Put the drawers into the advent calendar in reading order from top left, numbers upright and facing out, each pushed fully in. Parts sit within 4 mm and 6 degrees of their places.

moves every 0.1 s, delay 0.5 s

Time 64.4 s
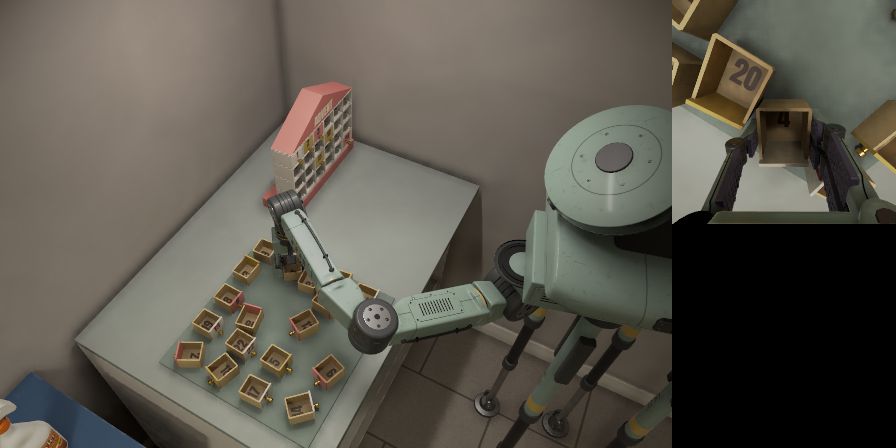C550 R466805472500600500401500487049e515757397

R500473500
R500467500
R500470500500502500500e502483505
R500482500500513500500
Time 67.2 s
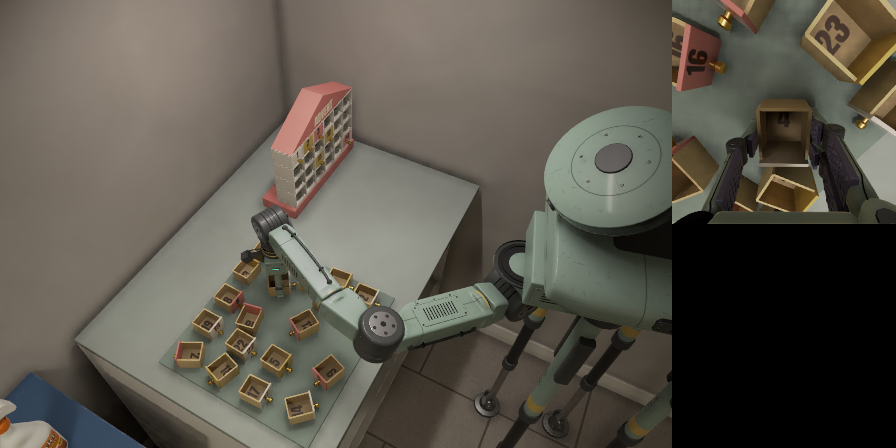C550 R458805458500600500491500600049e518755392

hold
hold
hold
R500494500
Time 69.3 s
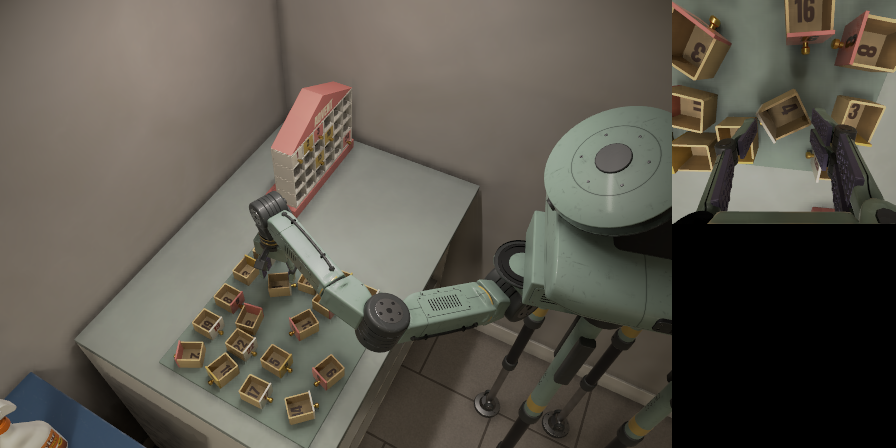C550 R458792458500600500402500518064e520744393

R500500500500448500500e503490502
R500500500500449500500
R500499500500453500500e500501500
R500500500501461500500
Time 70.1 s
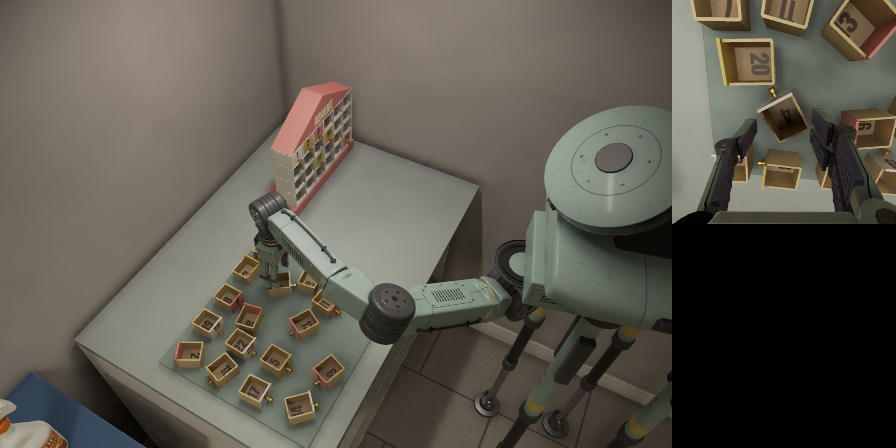C550 R458792458500600499477499403064e522739394

R510498501498500517500e509508478
R510497501498500517500e510504480
R510497501498500517500
R510497501498501517500
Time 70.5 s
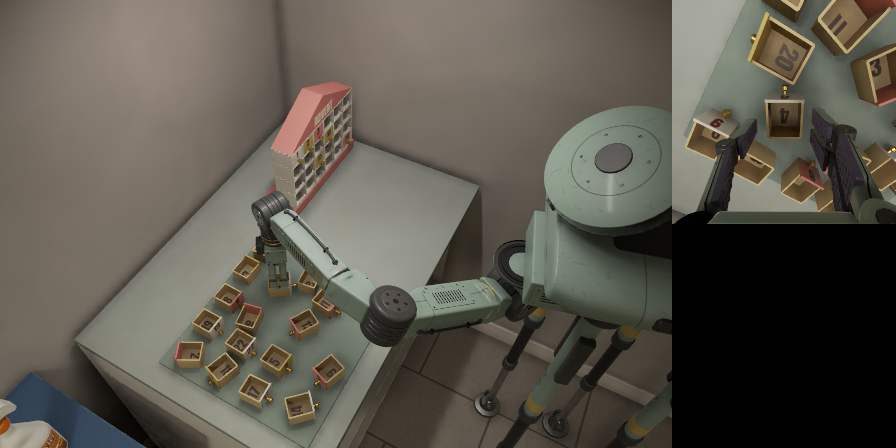C550 R459792458494600500509500400064e524738390

R510497501499501517500e508505486
R510497501499500517500e506509487
R509498501499500515500
R508497501499500512500
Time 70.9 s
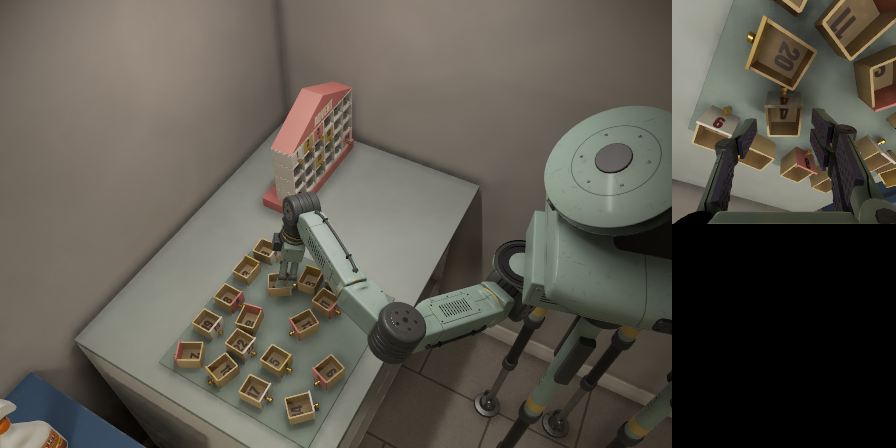C550 R463791459470595497510500400064e528740382

R506498500499500508500
hold
hold
R499500500500500500500
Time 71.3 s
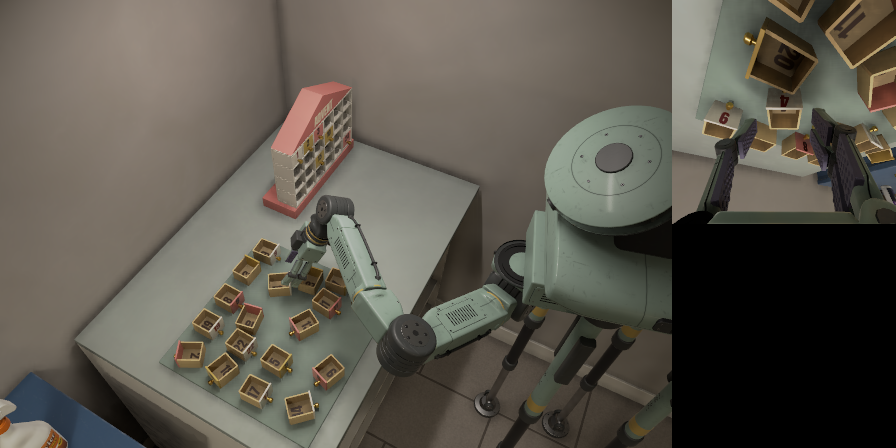C550 R467790459449586495509500400064e530741377

hold
hold
R498514500
R497529499
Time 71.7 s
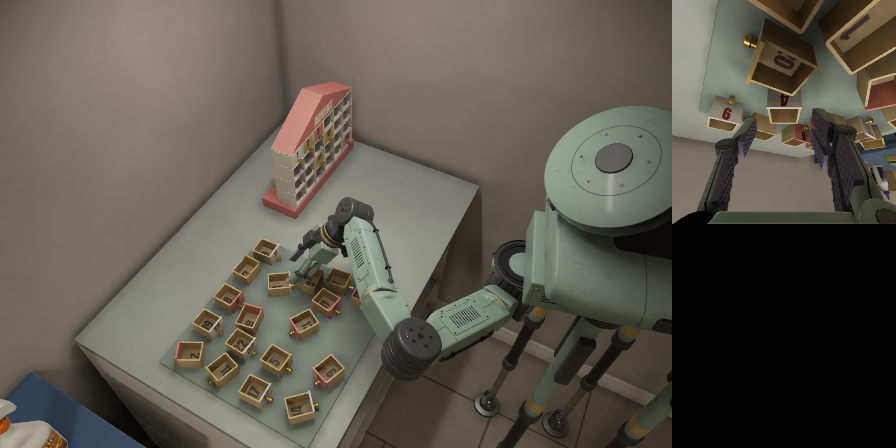C550 R470789459439579495509500400064e532740376

R496535499e494514501
R497530499e496510500
R499518500e497507501
hold
R500500500
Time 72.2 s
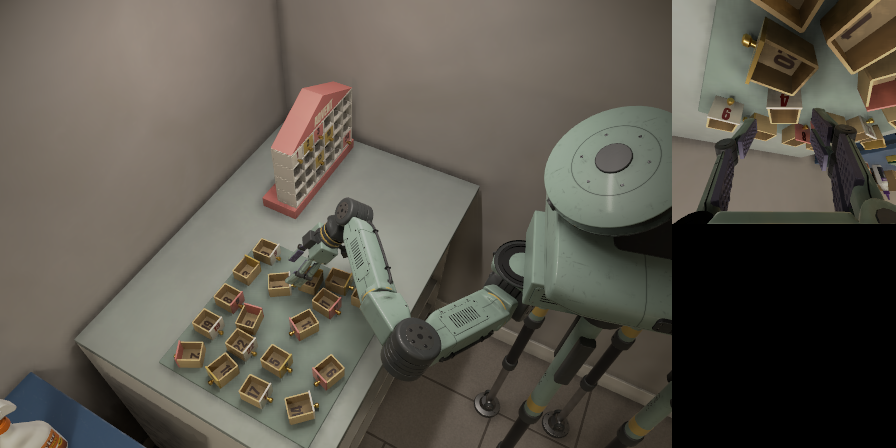C550 R469793459439579495509500400064e531743375

hold
R500500500500500500476
hold
hold
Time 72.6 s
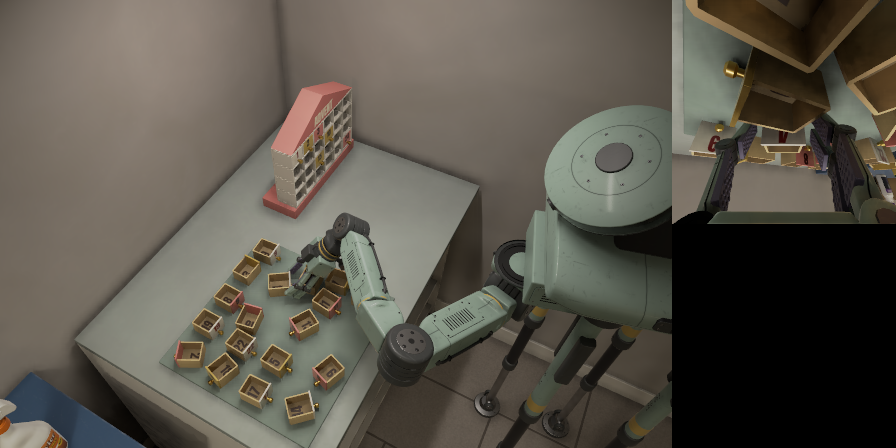C550 R468803459439579494509500400064e530746376

hold
hold
hold
hold
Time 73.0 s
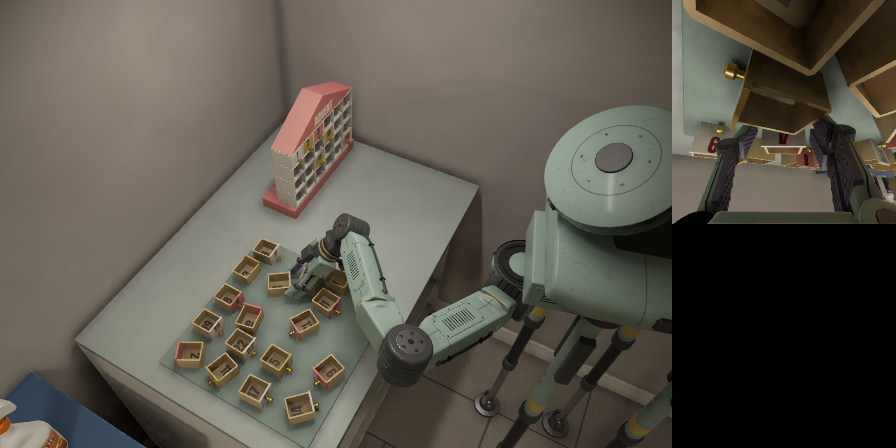C550 R468803459439579495509500400060e530746375

hold
R500498500
R500487500
R500473501
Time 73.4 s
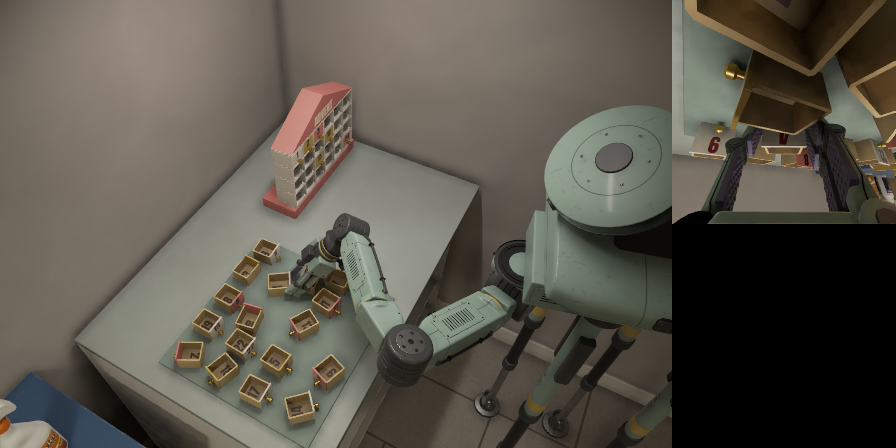C550 R468803459439579495509500400049e530746376

R504462508500501500500e503481505
R508457517500503500500e500481510
R514463530500506500500e490496517
R518473539500507500500e484502523
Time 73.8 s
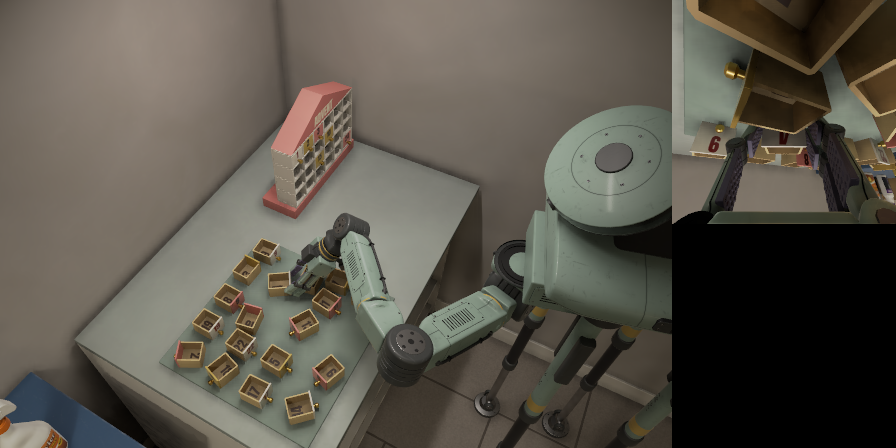C550 R468801459439579495509500400049e530746375

R521481546500508500500e483496529
R521484546499509500500e486489531
R522485547500509500500e488488533
R522485547501509500500e489490535
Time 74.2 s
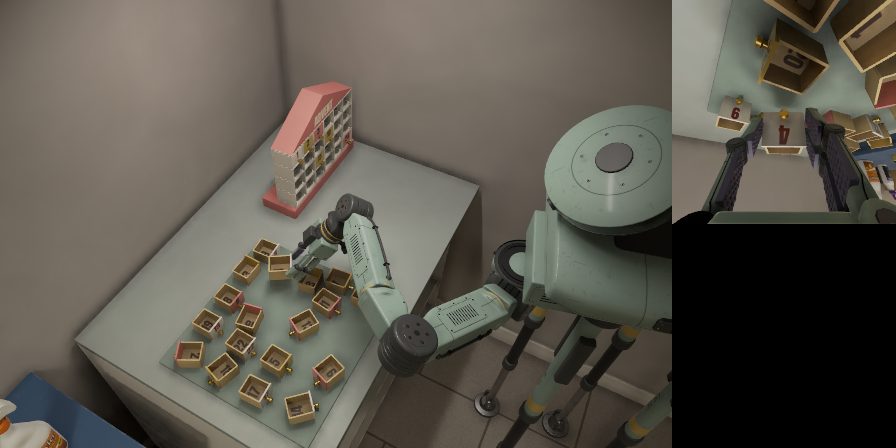C550 R471785466439579497504500400049e529740379

R522485547501509500500e486500536
R522484546500509500500e484507538
R522485546500508500500e488501539
R523485547500509500500e493493540
